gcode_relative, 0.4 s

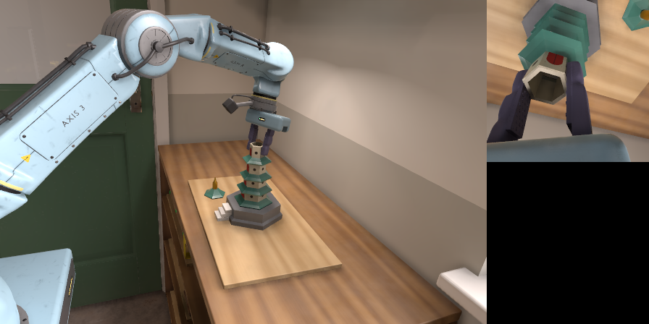R 604 233 197, -22 -11 -97, -47 88 1, 33. Camera 317 -457 464, 33 86 -39, 94 -34 6

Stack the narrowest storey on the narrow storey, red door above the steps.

G91 G1 X0.2 Y0.0 Z-5.9 A0.0 B0.0 C0.0 S0.3
